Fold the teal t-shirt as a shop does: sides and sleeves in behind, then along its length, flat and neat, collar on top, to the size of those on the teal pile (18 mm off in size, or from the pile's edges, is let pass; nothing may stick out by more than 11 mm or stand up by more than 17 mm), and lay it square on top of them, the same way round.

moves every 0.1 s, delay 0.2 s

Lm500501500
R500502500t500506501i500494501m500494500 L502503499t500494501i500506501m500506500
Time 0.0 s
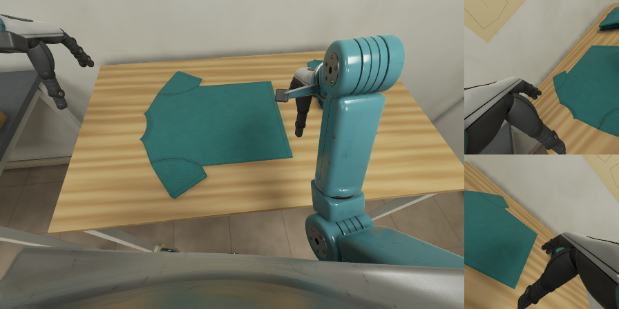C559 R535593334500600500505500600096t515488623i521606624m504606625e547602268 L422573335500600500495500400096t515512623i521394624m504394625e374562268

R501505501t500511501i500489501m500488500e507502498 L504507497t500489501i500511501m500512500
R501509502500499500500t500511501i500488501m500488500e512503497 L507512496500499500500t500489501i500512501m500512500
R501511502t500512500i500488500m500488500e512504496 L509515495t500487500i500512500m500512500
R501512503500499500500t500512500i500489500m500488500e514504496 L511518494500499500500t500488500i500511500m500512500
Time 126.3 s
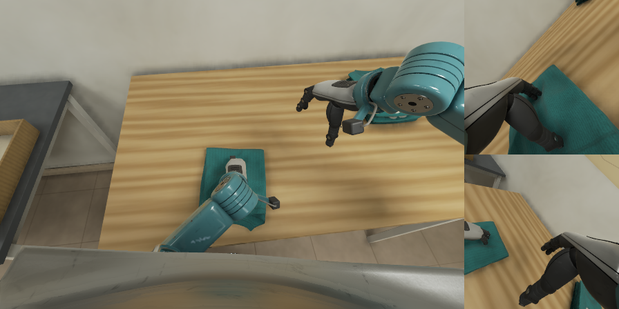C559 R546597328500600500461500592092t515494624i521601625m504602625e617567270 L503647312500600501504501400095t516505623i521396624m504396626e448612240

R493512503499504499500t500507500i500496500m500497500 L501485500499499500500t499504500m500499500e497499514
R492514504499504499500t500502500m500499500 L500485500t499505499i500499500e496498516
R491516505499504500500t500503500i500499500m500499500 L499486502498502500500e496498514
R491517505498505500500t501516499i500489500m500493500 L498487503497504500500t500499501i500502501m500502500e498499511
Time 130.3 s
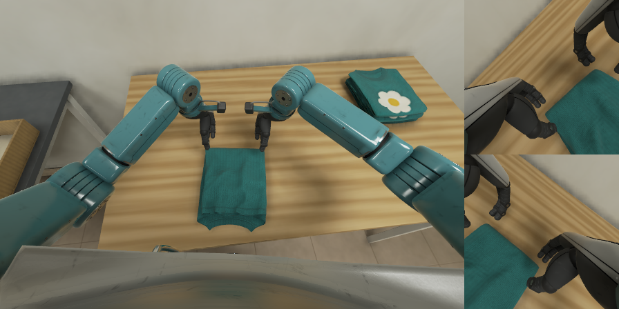C559 R520634340489590459497541591046t515517624i521577625m504577625e580584287 L481634341509591458491459409046t515484624i521423626m504423625e429595285

R500511499 L500511499
R500511500499500500500 L500511499499500500500
R500510499 L500510499
R500508499 L501508499
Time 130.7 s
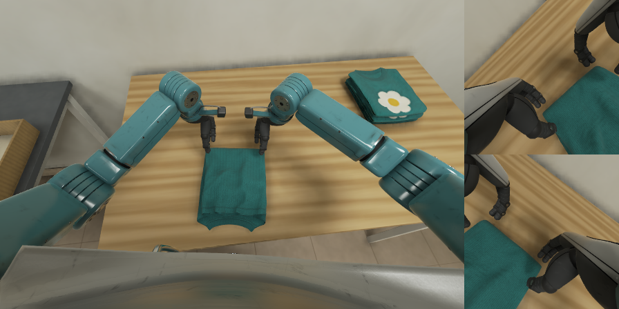C559 R520639340489590458497542591046t515517624i521577625m504577625e579586286 L482639341509590457491458410046t515484624i521423626m504423625e429596284

R500507499 L500507499
R500504500499500500500 L500505500
L500502500499500500500
R500500500500500500500 L500500500
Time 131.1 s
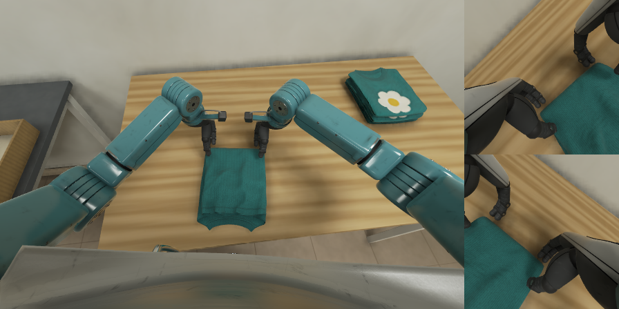C559 R520642339488589457496543590046t515517624i521577625m504577625e578587285 L482642341509590457491457410046t515484624i521423626m504423625e429596283

hold
hold
R501501500 L500501500
R501503500 L500503500
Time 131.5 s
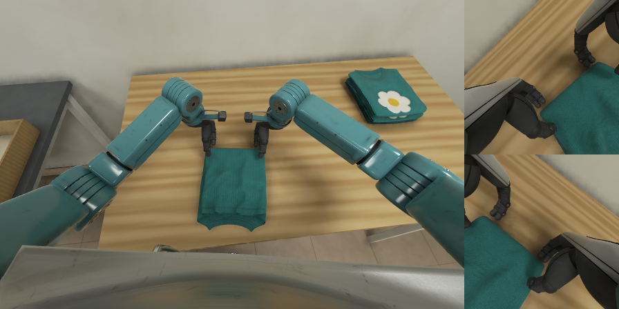C559 R520642339488589456496544590046t515517624i521577625m504577625e578587285 L482642341509589456491457410046t515484624i521423626m504423625e429596284

R500504500 L500504499
R500504500 L500504499
R500504500 L500504500
R500504500501500500500 L500504500
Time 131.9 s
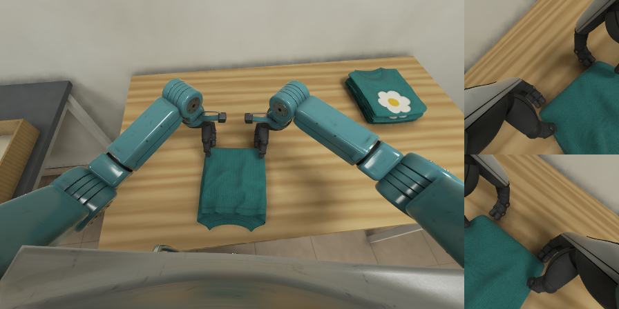C559 R520643339488589456496544590046t515517624i521577625m504577625e578587285 L482643340509589456491457410046t515484624i521423626m504423625e429596283

R500504500 L500503500
R500504499 L500503499
R500504499 L500504499501500500500
R500504500 L500504500
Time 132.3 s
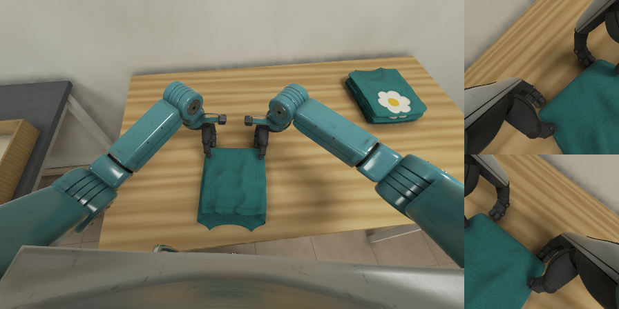C559 R520645339488590457496543590046t515517624i521577625m504577625e578588285 L482645340509589456491457410046t515484624i521423626m504423625e429597283

R500503500m500501500
L499501500
R500500500 L500500500
Rm500503501
Lm500499501
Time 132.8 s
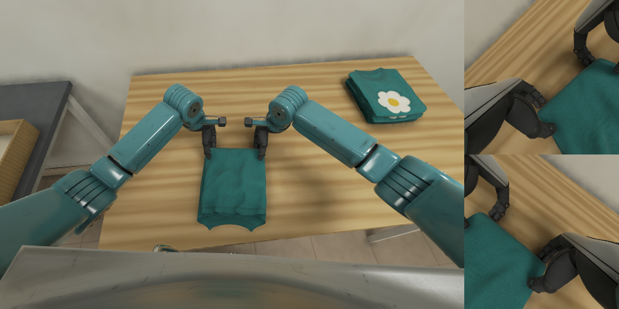C559 R520646339488590457496542590045t515517624i521577625m504576625e577588284 L481646340509590457491457410046t515484624i521423626m504423625e429597282

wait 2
Rm500503501
R500501499499500500500t500503500i500498500m500500501 L500501500499500500500t500499500i500501500m500501500
R500501498498500500500t500507500i500495500m500498500 L500500499497500500500
R500501497497499500500t501514498i500491499m500495499 L500500497497500500500t500497500i500502500
R500501497496499500500t502522495i500486497m500492498 L500500497497500500500t500489498i500507499m500504499
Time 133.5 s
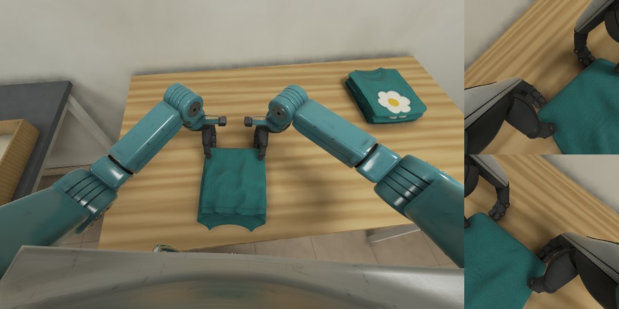C559 R520646339489590457496543590045t515517624i521577625m504577625e577588285 L482646340509590456491457410046t515484624i521423626m504424625e429597283

R500501497497500500500t502519495i500487497m500492498 L499501497497500500500t501480496i500513497m500507498
R500500497498500500500t500508498i500494499m500495499 L500501498497500500500t502473493i500518496m500510498
R500500497497500500500t499500500m500498500 L500500498497500500500t502476493i500516496m500510498
R500500498497500500500t499492502i500504501m500502501 L500500498497500500500t501489497i500509498
